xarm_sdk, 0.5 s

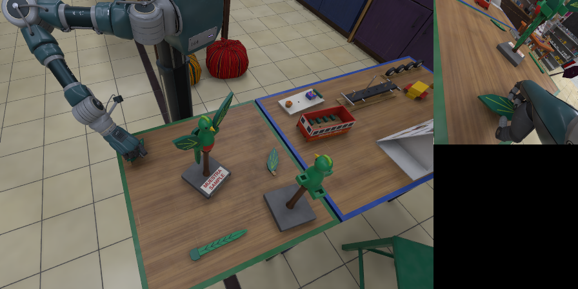R 190 -396 22, -1 0 -100, 93 36 -1, 22, tips 16 21 106, 17 72 107, 6 44 64, -10 41 57, -22 41 52. Base. Camera 730 -495 748, -41 40 -81, 67 74 3
arm.set_servo_cartesian([190.3, -395.9, 21.6, -179.6, -0.2, 111.0])
arm.set_gripper_position(193)
arm.move_thumb(16.4, 21.0, 106.3)
arm.move_index(16.6, 71.9, 107.5)
arm.move_middle(6.1, 43.8, 64.3)
arm.move_ring(-9.6, 40.7, 57.3)
arm.move_little(-21.5, 40.7, 51.7)
base.move(0.0, 0.0, 0.0)

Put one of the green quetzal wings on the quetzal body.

arm.set_servo_cartesian([229.9, -421.4, 44.1, -173.6, -4.2, 114.9])
arm.set_gripper_position(63)
arm.move_thumb(16.8, 28.4, 104.2)
arm.move_index(17.7, 64.1, 104.6)
arm.move_middle(6.1, 45.5, 62.6)
arm.move_ring(-10.6, 42.3, 55.9)
arm.move_little(-21.6, 41.8, 51.3)
base.move(0.1, 0.0, 0.0)
